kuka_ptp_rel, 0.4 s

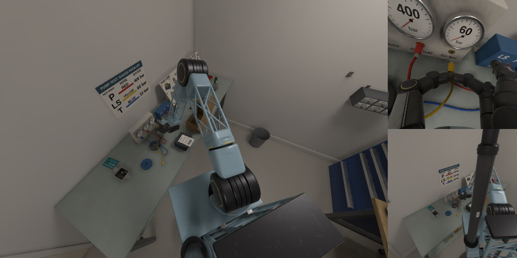R joints 5 64 17 111 -12 -38 51, 799 198 50, 67 35 -66, 64 -72 26, 0, tips 0 -16 160, 30 94 177, 0 7 161, -30 93 177. Torso joints 693. Base. Camera 9 175 986, 56 -23 -80, -38 -93 0

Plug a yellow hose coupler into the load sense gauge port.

PTP_REL {A1 1.51, A2 1.27, A3 0.96, A4 0.06, A5 -2.81, A6 -2.95, A7 0.23}
SET_index({index_x 0.0, index_y 1.0, index_z -0.1})
